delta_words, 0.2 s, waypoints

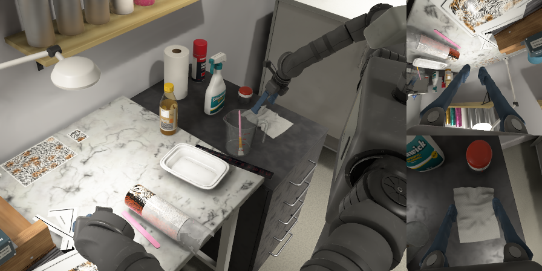R 313 986 1361, -23 94 25, 72 0 69, 93. L -194 760 563, -26 71 66, -96 -24 -12, 22. Camera 1047, 4 65 76, 100 -6 0

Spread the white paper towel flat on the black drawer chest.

R right 2 down 1 away 1 tipnear 1 cw 7 close 6 L right 0
